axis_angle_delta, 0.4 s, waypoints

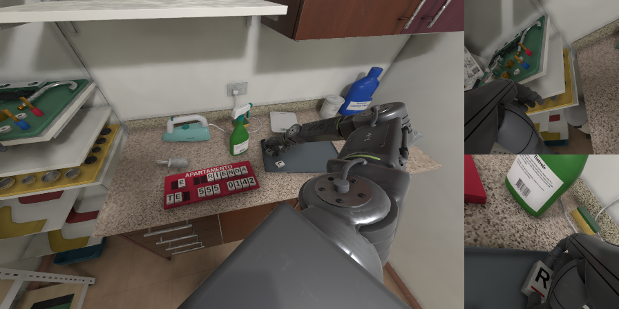R 398 -571 920, 0 0 -100, 99 10 0, 22, tips 13 15 91, 14 63 91, 5 36 57, -8 33 52, -17 33 47. L 546 164 1296, 0 0 -100, -100 0 0, 81, tips 13 10 103, 18 -89 104, 3 -90 105, -11 -90 102, -24 -88 86. Base. Head -41 48. Camera 112 -53 1525, 50 -44 -75, -66 -75 0

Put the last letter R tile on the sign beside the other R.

right position: -0.6 2.3 2.8; rotation: 0.04 0.48 -0.88 0.3; gripper: 0.8; thumb: 0.2 1.6 -0.5; index: 0.2 -1.5 -0.5; middle: 0.0 0.0 -0.3; ring: 0.0 0.0 -0.2; little: 0.0 0.0 -0.2
left position: 0.0 0.1 0.0
base: 0.0 0.0 0.0
head: 0.2 0.0
